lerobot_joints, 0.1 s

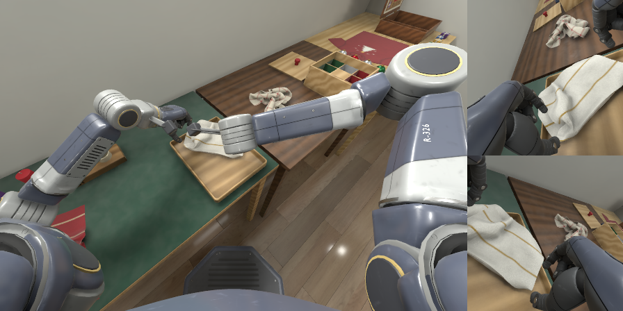R joints 13 101 -103 108 54 -84 109, 467 -6 111, 10 1 -99, 99 -13 10, 25, tips 15 19 125, 15 75 126, 6 43 75, -10 40 66, -22 39 60. L joints 58 63 -74 108 58 -70 14, 510 169 111, 8 -7 -99, -88 46 -10, 26, tips 15 -18 124, 15 -75 126, 7 -43 75, -10 -40 66, -22 -39 60. Torso joints 467. Base. Head 0 55. Camera 106 1 557, 57 0 -82, 0 -100 0
{"right_j1.pos": 13.0, "right_j2.pos": 101.3, "right_j3.pos": -103.3, "right_j4.pos": 107.8, "right_j5.pos": 54.3, "right_j6.pos": -84.1, "right_j7.pos": 108.8, "right_grip.pos": 26, "right_thumb_x.pos": 14.7, "right_thumb_y.pos": 18.8, "right_thumb_z.pos": 124.8, "right_index_x.pos": 15.0, "right_index_y.pos": 74.8, "right_index_z.pos": 125.6, "right_middle_x.pos": 6.5, "right_middle_y.pos": 43.1, "right_middle_z.pos": 74.6, "right_ring_x.pos": -9.7, "right_ring_y.pos": 39.9, "right_ring_z.pos": 66.1, "right_little_x.pos": -21.7, "right_little_y.pos": 38.7, "right_little_z.pos": 59.5, "left_j1.pos": 57.8, "left_j2.pos": 62.7, "left_j3.pos": -73.6, "left_j4.pos": 107.9, "left_j5.pos": 58.0, "left_j6.pos": -70.2, "left_j7.pos": 14.2, "left_grip.pos": 27, "left_thumb_x.pos": 14.8, "left_thumb_y.pos": -18.3, "left_thumb_z.pos": 124.2, "left_index_x.pos": 15.1, "left_index_y.pos": -75.3, "left_index_z.pos": 125.7, "left_middle_x.pos": 6.6, "left_middle_y.pos": -43.5, "left_middle_z.pos": 74.5, "left_ring_x.pos": -9.6, "left_ring_y.pos": -39.9, "left_ring_z.pos": 65.7, "left_little_x.pos": -21.6, "left_little_y.pos": -39.3, "left_little_z.pos": 59.5, "t1.pos": 467.0, "forward.pos": 0.0, "left.pos": 0.0, "turn_left.pos": 0.0, "pan.pos": 0.0, "tilt.pos": 55.0}

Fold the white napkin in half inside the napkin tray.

{"right_j1.pos": 13.8, "right_j2.pos": 96.1, "right_j3.pos": -107.5, "right_j4.pos": 105.5, "right_j5.pos": 48.5, "right_j6.pos": -77.8, "right_j7.pos": 109.8, "right_grip.pos": 26, "right_thumb_x.pos": 14.6, "right_thumb_y.pos": 19.1, "right_thumb_z.pos": 124.8, "right_index_x.pos": 14.9, "right_index_y.pos": 74.9, "right_index_z.pos": 125.6, "right_middle_x.pos": 6.5, "right_middle_y.pos": 43.2, "right_middle_z.pos": 74.7, "right_ring_x.pos": -9.7, "right_ring_y.pos": 39.8, "right_ring_z.pos": 66.1, "right_little_x.pos": -21.5, "right_little_y.pos": 38.7, "right_little_z.pos": 59.5, "left_j1.pos": 57.7, "left_j2.pos": 59.0, "left_j3.pos": -76.9, "left_j4.pos": 102.9, "left_j5.pos": 59.1, "left_j6.pos": -66.3, "left_j7.pos": 8.2, "left_grip.pos": 27, "left_thumb_x.pos": 14.7, "left_thumb_y.pos": -18.4, "left_thumb_z.pos": 125.0, "left_index_x.pos": 15.1, "left_index_y.pos": -75.0, "left_index_z.pos": 125.6, "left_middle_x.pos": 6.6, "left_middle_y.pos": -43.5, "left_middle_z.pos": 74.2, "left_ring_x.pos": -9.6, "left_ring_y.pos": -39.9, "left_ring_z.pos": 65.7, "left_little_x.pos": -21.5, "left_little_y.pos": -39.3, "left_little_z.pos": 59.6, "t1.pos": 467.5, "forward.pos": -0.1, "left.pos": 0.1, "turn_left.pos": 0.0, "pan.pos": 0.0, "tilt.pos": 54.9}
